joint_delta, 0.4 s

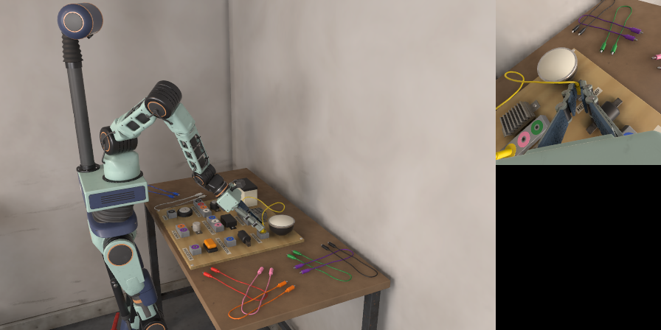R joints 73 54 38 134 13 -44 -43, 459 -293 62, 61 -35 -71, -50 -86 0, 11. Torso joints 449. Base. Camera -202 -1692 873, 38 86 -35, 91 -41 -1

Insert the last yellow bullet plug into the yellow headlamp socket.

R502497501501500502500511 B500500500
